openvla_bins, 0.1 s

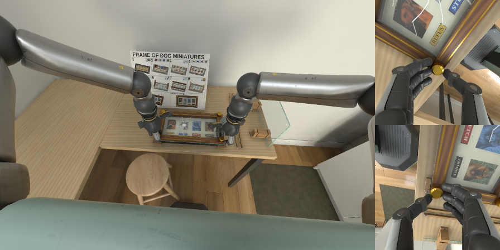R 177 61 679, -2 56 83, -21 -81 54, 20, tips 0 -20 144, 23 18 147, 0 18 146, -23 19 146. L -153 49 687, -2 56 83, 42 76 -50, 21, tips 0 20 145, 23 -19 146, 0 -18 147, -23 -18 147. Base. Head 4 54. Camera 646, 0 -58 -82

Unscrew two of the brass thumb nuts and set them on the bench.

128 127 128 128 126 126 26 128 128 128 128 128 128 128 128 128 128 127 128 128 129 128 128 126 125 10 128 132 128 128 129 128 128 125 127 128 128 128 128 128 128 128 128
